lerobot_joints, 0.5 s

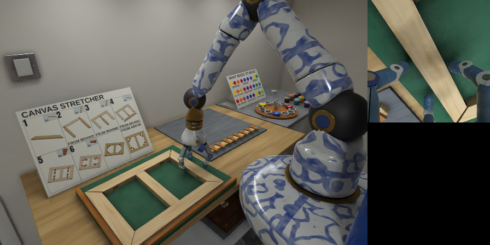R joints 14 41 25 120 -37 26 7, 452 56 840, 1 2 -100, 85 53 2, 72, tips 0 -44 147, 39 22 147, -38 22 147. Torso joints 571. Base. Camera -52 533 1325, 69 -59 -42, -66 -75 -2
{"j1.pos": 13.9, "j2.pos": 40.7, "j3.pos": 25.3, "j4.pos": 119.8, "j5.pos": -36.6, "j6.pos": 26.1, "j7.pos": 7.5, "grip.pos": 51, "thumb_x.pos": 0.0, "thumb_y.pos": -44.0, "thumb_z.pos": 146.7, "index_x.pos": 38.5, "index_y.pos": 22.3, "index_z.pos": 146.7, "middle_x.pos": -38.4, "middle_y.pos": 21.7, "middle_z.pos": 146.5, "t1.pos": 571.5, "forward.pos": 0.0, "left.pos": 0.0, "turn_left.pos": 0.0}

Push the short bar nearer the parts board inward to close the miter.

{"j1.pos": 12.3, "j2.pos": 41.0, "j3.pos": 24.8, "j4.pos": 119.6, "j5.pos": -36.6, "j6.pos": 25.8, "j7.pos": 8.7, "grip.pos": 51, "thumb_x.pos": 0.0, "thumb_y.pos": -43.8, "thumb_z.pos": 146.7, "index_x.pos": 38.5, "index_y.pos": 22.2, "index_z.pos": 146.8, "middle_x.pos": -38.2, "middle_y.pos": 21.5, "middle_z.pos": 146.5, "t1.pos": 571.5, "forward.pos": 0.1, "left.pos": 0.0, "turn_left.pos": 0.0}
